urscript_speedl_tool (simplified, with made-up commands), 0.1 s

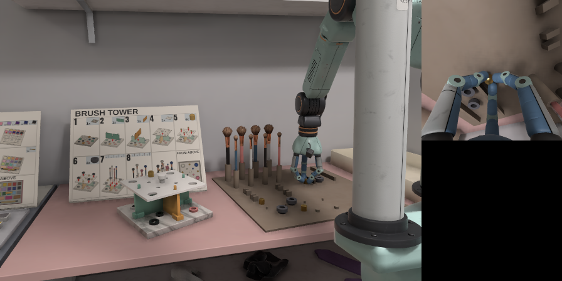R 308 344 1015, -1 100 5, -75 -4 66, 12, tips 0 -15 146, 8 5 144, -13 9 146. Base. Camera 369, 0 20 98, 100 2 0

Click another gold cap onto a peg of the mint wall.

speedl(in_tool([0.008, 0.005, 0.000, 0.00, 0.00, 0.00]), a=5)
rq_move(255)
set_thumb([0.000, -0.021, 0.012])
set_index([0.000, 0.000, 0.000])
set_middle([-0.011, 0.015, 0.009])
set_base([0.000, 0.000, 0.00])
